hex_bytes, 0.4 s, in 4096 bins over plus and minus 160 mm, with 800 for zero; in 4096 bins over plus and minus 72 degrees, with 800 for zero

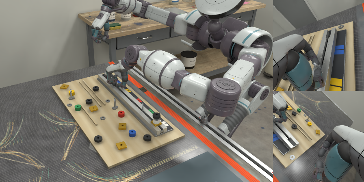R -195 627 1582, 0 100 0, -63 0 -78, 3, tips 24 41 133, 26 76 136, 9 54 92. L -98 761 1306, -5 100 2, 90 5 -44, 2, tips 25 -42 133, 27 -73 136, 9 -56 79. Base. Camera 806, 0 52 86, 100 -1 0

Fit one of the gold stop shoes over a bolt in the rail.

800800800800800800F8E80080080080080080080080080058CBEC7D2800800800F997FF7F080080080080080080080E800800800
